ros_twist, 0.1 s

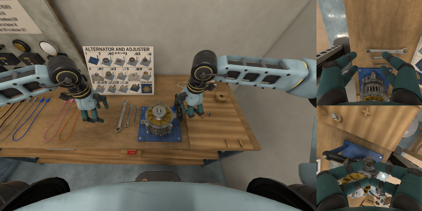R 395 -125 169, 0 1 -100, -93 -38 0, 18, tips 19 -17 109, 19 17 108, -19 6 108, -19 -6 108. L 379 259 163, 0 0 -100, 100 0 0, 55, tips 19 35 132, 19 -36 131, -19 -35 131, -19 35 131. Base. Head 0 54. Camera 126 1 578, 58 0 -81, 0 -100 0

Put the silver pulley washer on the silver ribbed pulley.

right_twist: {linear: {x: 0.002, y: 0.184, z: 0.007}, angular: {x: 0.00, y: 0.00, z: 0.00}}
right_gripper: {position: 0.003}
right_thumb: {thumb_x: 0.000, thumb_y: 0.000, thumb_z: 0.000}
right_index: {index_x: 0.000, index_y: 0.000, index_z: 0.000}
right_middle: {middle_x: 0.000, middle_y: 0.000, middle_z: 0.000}
right_ring: {ring_x: 0.000, ring_y: 0.000, ring_z: 0.000}
left_twist: {linear: {x: 0.000, y: 0.000, z: 0.000}, angular: {x: 0.00, y: 0.00, z: 0.00}}
left_gripper: {position: 0.055}
left_thumb: {thumb_x: 0.000, thumb_y: 0.000, thumb_z: 0.000}
left_index: {index_x: 0.000, index_y: 0.000, index_z: 0.000}
left_middle: {middle_x: 0.000, middle_y: 0.000, middle_z: 0.000}
left_ring: {ring_x: 0.000, ring_y: 0.000, ring_z: 0.000}
cmd_vel: {linear: {x: 0.000, y: 0.000}, angular: {z: 0.00}}
head: {pan: 0.00, tilt: 0.00}
